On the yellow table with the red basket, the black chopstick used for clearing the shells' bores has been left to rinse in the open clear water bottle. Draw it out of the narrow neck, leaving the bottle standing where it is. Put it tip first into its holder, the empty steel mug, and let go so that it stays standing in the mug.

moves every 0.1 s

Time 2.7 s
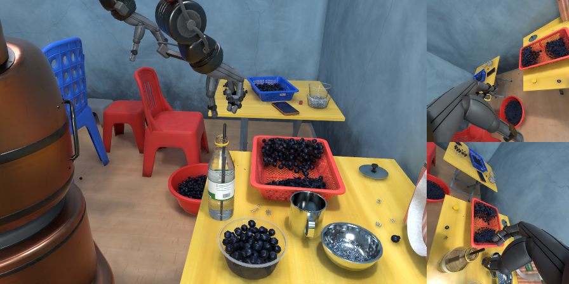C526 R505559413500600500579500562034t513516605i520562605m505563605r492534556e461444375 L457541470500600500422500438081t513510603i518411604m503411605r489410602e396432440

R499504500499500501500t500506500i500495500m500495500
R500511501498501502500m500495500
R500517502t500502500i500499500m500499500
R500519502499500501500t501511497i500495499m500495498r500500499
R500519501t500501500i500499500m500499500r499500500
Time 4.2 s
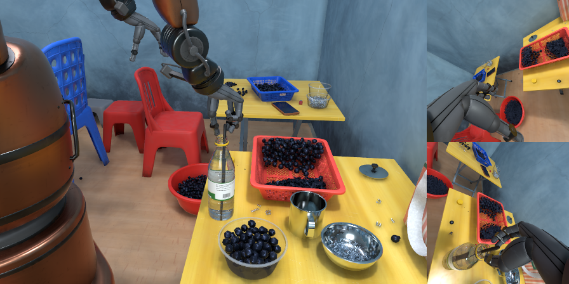C526 R505571413498600497579504561022t512522604i520557605m505556605r491534556e466452380 L457541470500600500422500438081t513510603i518411604m503411605r489410602e396432440

Rt500506500i500496500m500495500
hold
Ri500496500m500495500
Rt500505500i500495500m500495500
Rt500504500m500495500
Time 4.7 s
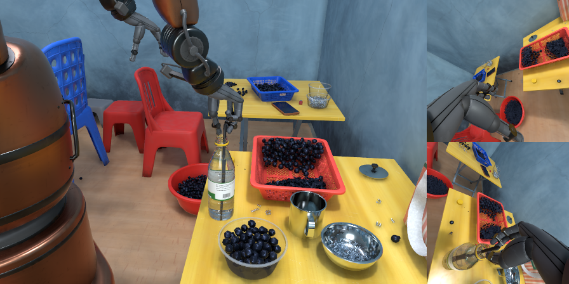C526 R505571413498600497579503561010t512528605i520552605m505550605r491534556e466452380 L457541470500600500422500438081t513510603i518411604m503411605r489410602e396432440

Rt500504500i500495500m500495500
Rt500505500i500495500m500495500
Rt500505500i500495500m500495500
Rt500505500i500495500m500496500
Rt500503499i500499499m500499499
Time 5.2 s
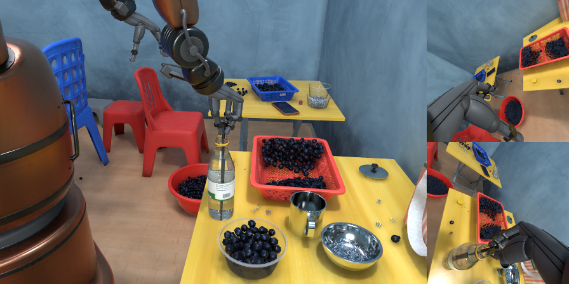C526 R505571413498600497579503561000t512533605i520546606m505544606r491534556e466452380 L457541470500600500422500438081t513510603i518411604m503411605r489410602e396432440

Rr500500498
hold
hold
Ri499498500r500500499
hold
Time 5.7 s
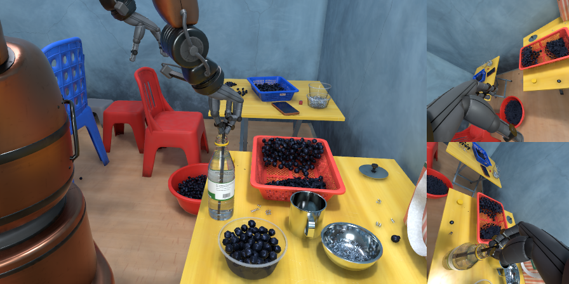C526 R505571413498600497579504561000t512534604i520546605m506545605r491534554e466452380 L457541470500600500422500438081t513510603i518411604m503411605r489410602e396432440

R500498500
R499490500
R499480500501500499500
R499467499502500499500
R499457498502500499500
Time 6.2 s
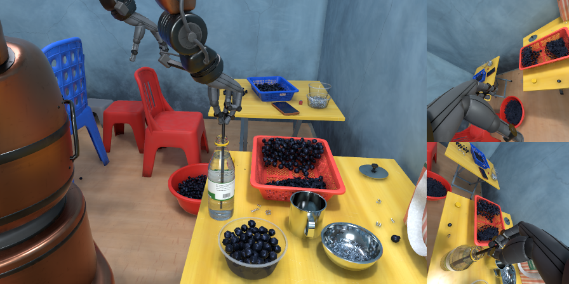C526 R505563413499600498579502561000t512534605i520546606m505545605r491534553e462445377 L457541470500600500422500438081t513510603i518411604m503411605r489410602e396432440

R499449498502500499500
R498447498
R499445499
R499444500
R500443500
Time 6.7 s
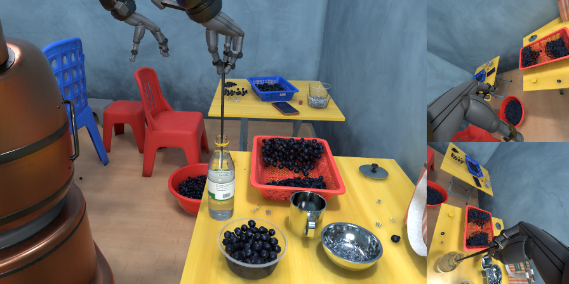C526 R504534413500600500579500561000t512534605i520546606m505545605r491534553e444428369 L457541470500600500422500438081t513510603i518411604m503411605r489410602e396432440

R501444499
R505446499
R511451499500499500500
R528472495
R544496490
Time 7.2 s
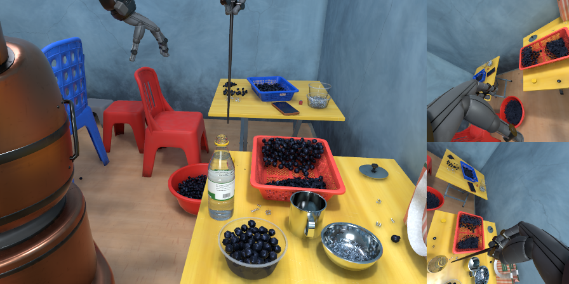C526 R508509411500600500579500561000t512534605i520546606m505545605r491534553e434423362 L457541470500600500422500438081t513510603i518411604m503411605r489410602e396432440

R551514487
R550523487
R544531489
R540537490
R537541490
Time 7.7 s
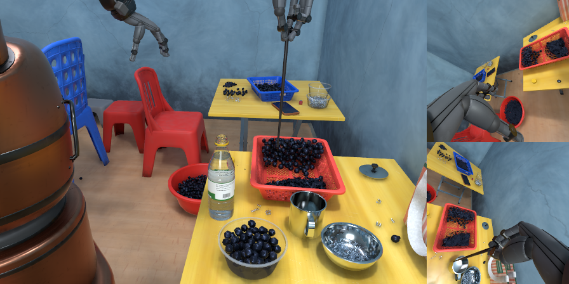C526 R535522404499600500579501561000t512534605i520546606m505544605r491534553e454442358 L457541470500600500422500438081t513510603i518411604m503411605r489410602e396432440

R534542491500499499500
R531540492
R528536493
R521527495
R513518497
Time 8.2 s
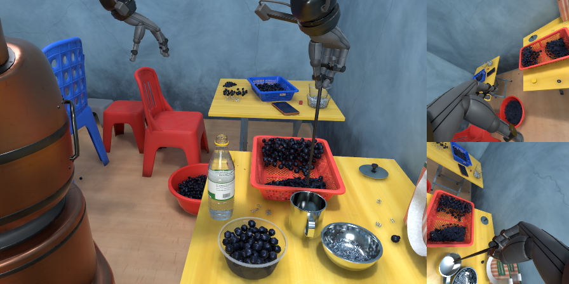C526 R551543400499600500579501562000t512534605i520546606m505544605r491534553e467464359 L457541470500600500422500438081t513510603i518411604m503411605r489410602e396432440

R507508498 L499499500
R502502499
hold
hold
hold
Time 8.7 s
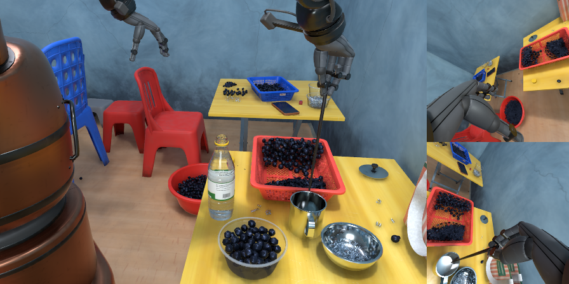C526 R553545399500600500579500562000t512534605i520546606m505544605r491534553e468467359 L457541470500600500422500438081t513510603i518411604m503411605r489410602e396432440

hold
R499508500501500498500
R497517498503500496500
R491527492506500493500
R485532488508500490500
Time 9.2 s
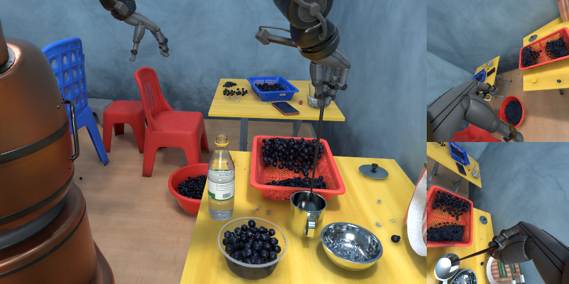C526 R551552398506600504578493562000t512534605i520546606m505544605r491534553e467471355 L457541470500600500422500438081t513510603i518411604m503411605r489410602e396432440

R480533484510500488500
R477531483511500487500
R476530482511500486500
R476528482511499486500
R478525482511499486500
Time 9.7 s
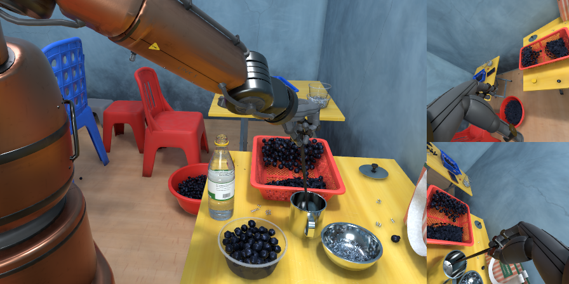C526 R540569390529593523573463558000t512534605i520546606m505544605r491534553e452496330 L457541470500600500422500438081t513510603i518411604m503411605r489410602e396432440

R479523483510500487500
R482520485509500489500
R485518487508500490500
R488515488507500492500
R490511491505500494500
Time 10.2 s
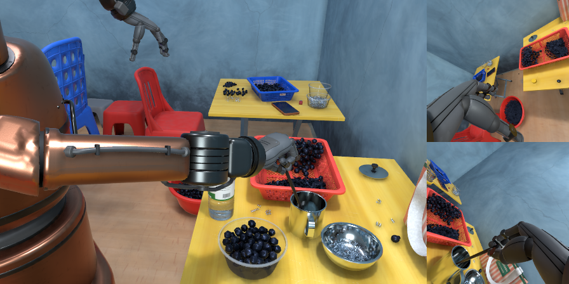C526 R531579382546581536564441550000t512534605i520546606m505544605r491534553e426535327 L457541470500600500422500438081t513510603i518411604m503411605r489410602e396432440

R494506496503500496500
hold
hold
hold
hold
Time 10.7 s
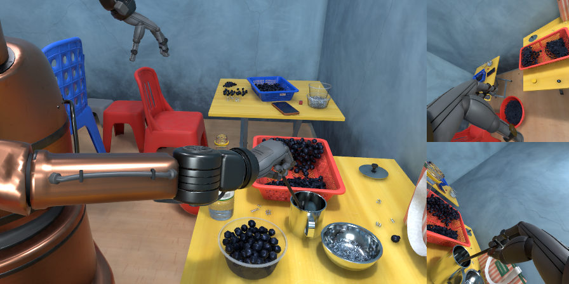C526 R530581381549578538562438548000t512534605i520546606m505544605r491534553e422540329 L457541470500600500422500438081t513510603i518411604m503411605r489410602e396432440

hold
hold
R499499501
hold
hold
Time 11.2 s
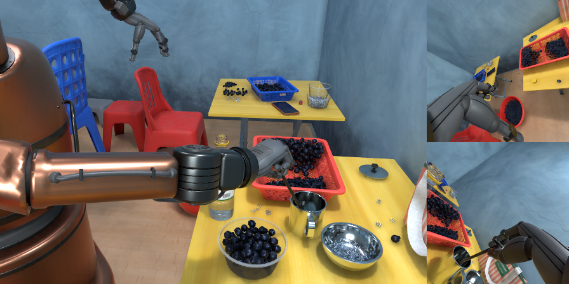C526 R530580381549578538562438548000t512534605i520546606m505544605r491534553e422540329 L457541470500600500422500438081t513510603i518411604m503411605r489410602e396432440

R500500500
Rt500501500
Ri500499500
Rt500499500i500501500m500501500
Rt500497500i500504500m500504500
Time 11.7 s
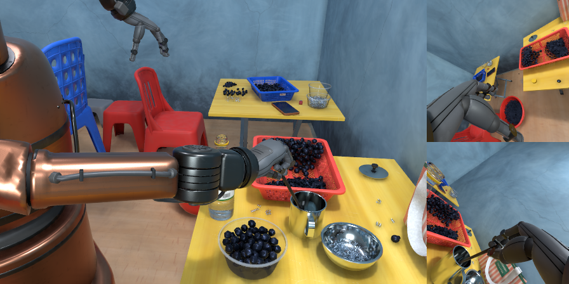C526 R530581381549578538562438548000t512533605i520546606m505545605r491534553e422540329 L457541470500600500422500438081t513510603i518411604m503411605r489410602e396432440

Rt500495500i500506500m500506500
Rt500486500i500515500m500515500r500500501
Ri500511500m500512500r500500502
hold
hold
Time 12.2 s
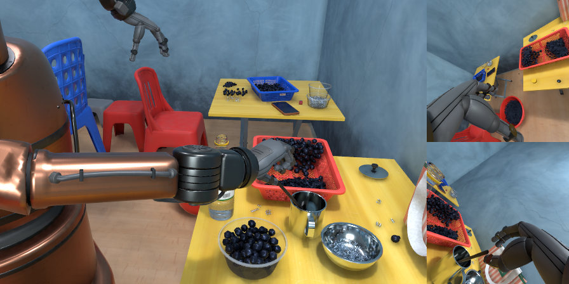C526 R530581381549578538562438548027t512520605i520560606m506559605r491534555e422540329 L457541470500600500422500438081t513510603i518411604m503411605r489410602e396432440

hold
hold
Ri500499500
hold
hold
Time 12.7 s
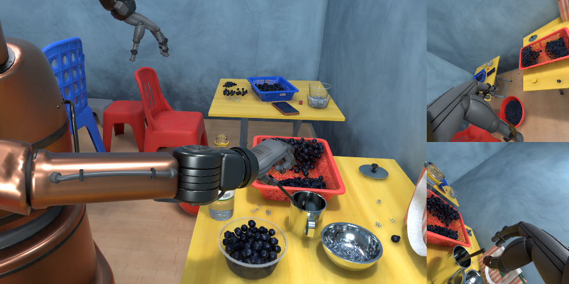C526 R530581381549578538562438548028t512519605i520559606m506560605r491534555e422540329 L457541470500600500422500438081t513510603i518411604m503411605r489410602e396432440

R496492497t500489500i500511500m500511501
R491483494t500484500i500516500m500516501
R489474492m500514500
R490468493500500501500
R492463495
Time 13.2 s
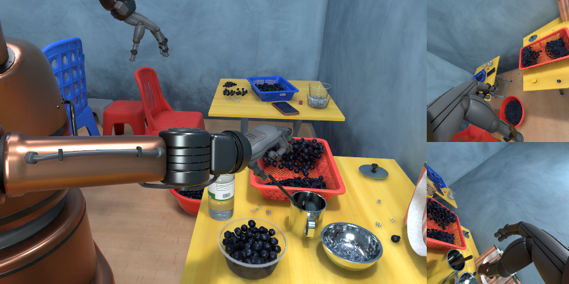C526 R526570378549579538562438548058t512504605i520575606m506575605r491534555e420531321 L457541470500600500422500438081t513510603i518411604m503411605r489410602e396432440

R494461497
R495467498
R497477499
R499488499
R500496500
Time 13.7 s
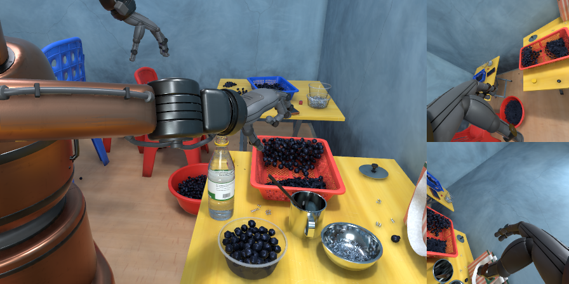C526 R524555377549579538562438548060t512503605i520575606m506576605r491534555e420517315 L457541470500600500422500438081t513510603i518411604m503411605r489410602e396432440

hold
hold
hold
hold
hold
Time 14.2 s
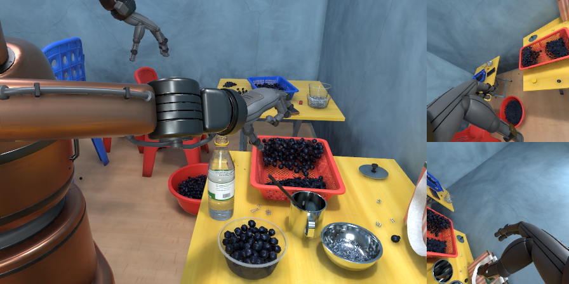C526 R524556377549578538562438548060t512503605i520575606m506576605r491534555e420517315 L457541470500600500422500438081t513510603i518411604m503411605r489410602e396432440

R500500499
hold
hold
hold
hold
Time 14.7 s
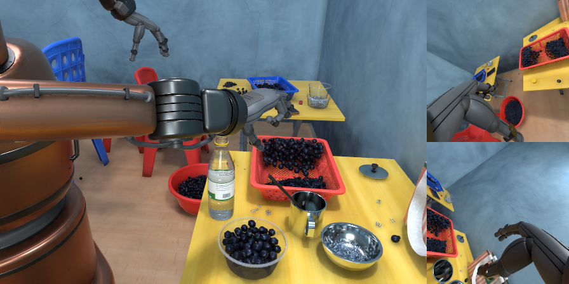C526 R524556377549578538562438548060t512503605i520575606m506576605r491534555e420517315 L457541470500600500422500438081t513510603i518411604m503411605r489410602e396432440

hold
hold
hold
hold
hold
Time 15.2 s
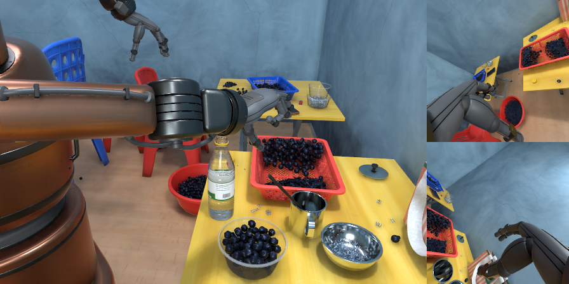C526 R524556377549578538562438548060t512503605i520575606m506576605r491534555e420517315 L457541470500600500422500438081t513510603i518411604m503411605r489410602e396432440

hold
hold
hold
hold
hold
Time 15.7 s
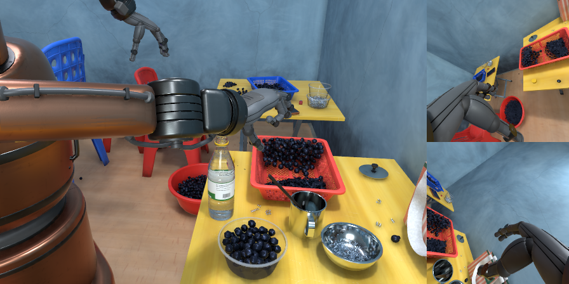C526 R524556377549578538562438548060t512503605i520575606m506576605r491534555e420517315 L457541470500600500422500438081t513510603i518411604m503411605r489410602e396432440

done
